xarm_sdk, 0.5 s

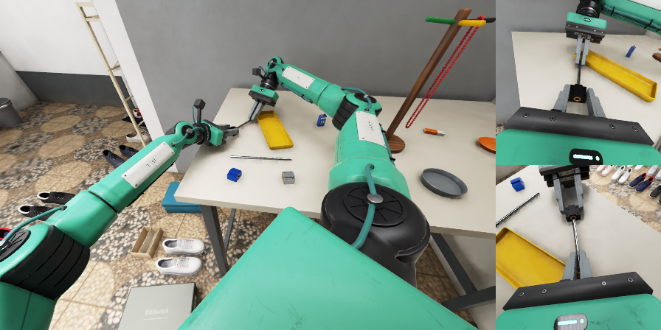R 558 -594 20, 0 69 -72, 100 1 1, 7. L 556 -468 22, 1 -94 -34, -100 0 -1, 33. Camera 110 -66 403, 49 -54 -69, -74 -67 0
right.set_servo_cartesian([558.3, -593.8, 20.1, 179.4, -44.0, 91.2])
right.set_gripper_position(52)
left.set_servo_cartesian([556.4, -467.6, 22.3, -178.9, -70.4, -90.8])
left.set_gripper_position(255)

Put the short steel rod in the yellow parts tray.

right.set_servo_cartesian([559.9, -594.5, 35.8, 179.5, -43.9, 87.6])
right.set_gripper_position(0)
left.set_servo_cartesian([556.2, -467.7, 21.8, -178.7, -70.4, -91.0])
left.set_gripper_position(0)
